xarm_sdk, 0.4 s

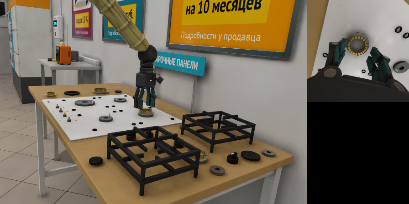R 922 -193 57, 1 0 -100, -99 -16 -1, 66. Base. Camera 298 -1084 344, 59 77 -24, 81 -59 7
arm.set_servo_cartesian([922.0, -193.0, 57.0, -179.7, 0.2, -80.7])
arm.set_gripper_position(502)
base.move(0.0, 0.0, 0.0)

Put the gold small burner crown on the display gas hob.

arm.set_servo_cartesian([878.6, -112.1, 73.0, -179.7, 0.2, -80.7])
arm.set_gripper_position(480)
